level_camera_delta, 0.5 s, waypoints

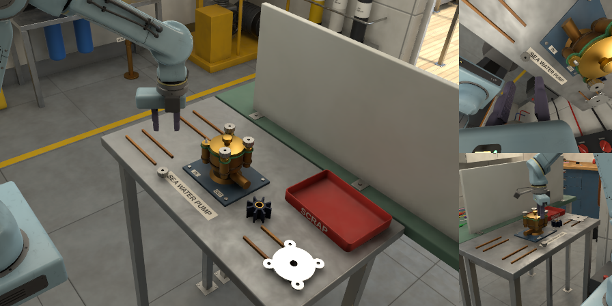R -101 573 856, 0 100 0, 100 0 7, 34. Base. Camera 717, 3 60 80, 100 -4 0

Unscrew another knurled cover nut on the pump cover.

R622491485500587501500 B500500500
